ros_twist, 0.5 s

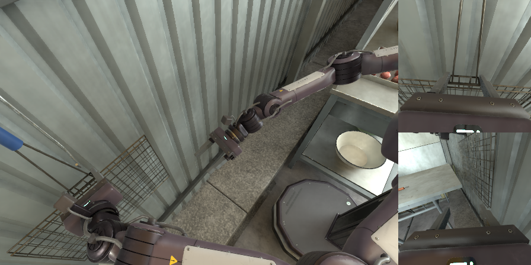R 521 398 993, 23 91 -34, 95 -28 -11, 70. L 660 691 1156, 95 -3 -30, -3 -100 2, 70. Camera 285 608 1616, 43 -38 -82, -75 -66 -9

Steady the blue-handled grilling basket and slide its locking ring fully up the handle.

right_twist: {linear: {x: 0.000, y: 0.000, z: 0.000}, angular: {x: 0.00, y: 0.00, z: 0.00}}
right_gripper: {position: 0.070}
left_twist: {linear: {x: -0.052, y: -0.074, z: 0.010}, angular: {x: -0.23, y: 0.12, z: -0.24}}
left_gripper: {position: 0.060}
